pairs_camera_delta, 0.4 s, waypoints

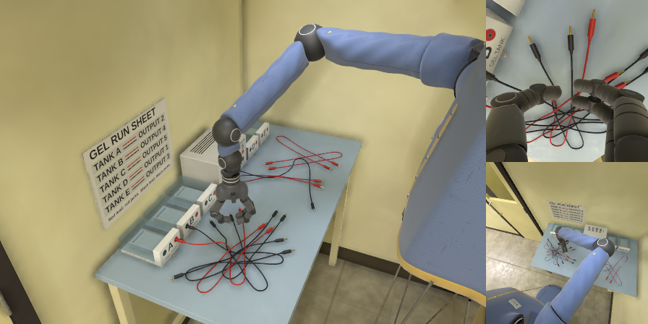R -34 209 1408, 2 83 55, 99 -11 12, 17, tips 0 -20 158, 15 19 160, -15 19 160. Base. Camera 1016, -2 -83 -55

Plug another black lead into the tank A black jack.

position x=-1 y=-13 z=+5 rotation rx=+0.9 ry=+30.0 rz=+20.0 grip=+1 thumb thumb_x=+0 thumb_y=+0 thumb_z=+0 index index_x=+0 index_y=+0 index_z=+0 middle middle_x=+0 middle_y=+0 middle_z=+0 | base forward=+0 left=+0 turn_left=+0.0
